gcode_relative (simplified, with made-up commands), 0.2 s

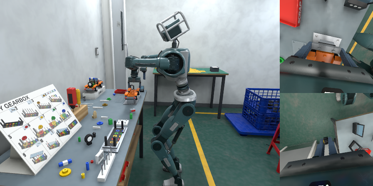R 309 -389 917, 0 0 -100, -1 100 0, 14. L 374 -116 861, 0 1 -100, -100 0 0, 91. Base. Camera 118 1523 1298, 12 -95 -27, -99 -12 -1

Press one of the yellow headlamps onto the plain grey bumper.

T1 G91 G1 X0.0 Y0.0 Z0.0 A0.0 B0.0 C0.0 S0.0
T2 G91 G1 X0.0 Y0.0 Z0.0 A0.0 B0.0 C0.0 S80.9
